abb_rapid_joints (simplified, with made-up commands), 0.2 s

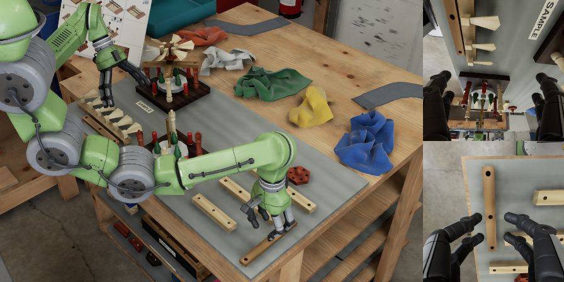R joints 39 10 32 62 134 130 5, 458 -489 935, 2 2 -100, 1 100 2, 33, tips 19 -25 146, 18 24 146, -18 24 147, -18 -24 147. L joints 10 -13 58 65 158 140 -48, 493 139 1008, 4 -50 -87, 100 9 0, 126, tips 18 74 147, 18 -74 147, -18 -74 147, -18 74 147. Torso joints 829. Base. Camera -177 -999 1885, 51 57 -64, 73 -68 -2
T_ROB_R: MoveAbsJ [38.6,9.8,32.2,62.1,134.4,130.4,5.3], v10, fine, tool0;
T_ROB_R: g_MoveTo 33.1;
T_ROB_R: Set_thumb [18.7,-24.6,146.2];
T_ROB_R: Set_index [18.4,24.4,146.5];
T_ROB_R: Set_middle [-18.4,24.2,146.5];
T_ROB_R: Set_ring [-18.4,-23.9,146.6];
T_ROB_L: MoveAbsJ [9.7,-13.4,58.3,64.9,157.6,140.4,-48.2], v10, fine, tool0;
T_ROB_L: g_MoveTo 126.1;
T_ROB_L: Set_thumb [18.4,73.9,146.6];
T_ROB_L: Set_index [18.4,-74.1,146.5];
T_ROB_L: Set_middle [-18.4,-74.1,146.5];
T_ROB_L: Set_ring [-18.4,74.0,146.6];
Set_torso [828.6];
Set_base [0.0,0.0,0.0];

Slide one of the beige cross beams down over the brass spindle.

T_ROB_R: MoveAbsJ [38.3,12.2,27.0,60.2,137.4,122.9,9.4], v150, fine, tool0;
T_ROB_R: g_MoveTo 33.0;
T_ROB_R: Set_thumb [18.6,-25.1,146.1];
T_ROB_R: Set_index [18.4,24.5,146.3];
T_ROB_R: Set_middle [-18.4,23.5,146.9];
T_ROB_R: Set_ring [-18.4,-24.2,146.7];
T_ROB_L: MoveAbsJ [9.7,-13.5,58.3,64.9,157.6,140.5,-48.2], v10, fine, tool0;
T_ROB_L: Set_thumb [18.4,74.0,146.6];
T_ROB_L: Set_ring [-18.4,74.1,146.5];
Set_base [0.1,0.0,0.0];
